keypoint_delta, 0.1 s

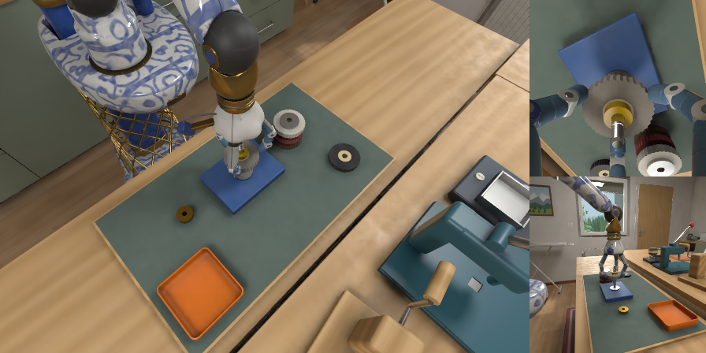R -37 501 328, 0 100 -1, 18 1 98, 67, tips 0 -41 146, 36 21 146, -36 21 146. Base. Camera 1411, 2 88 48, 100 -2 0

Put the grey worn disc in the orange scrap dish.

R500458500503501515497500486t500517495i478487493m522488493
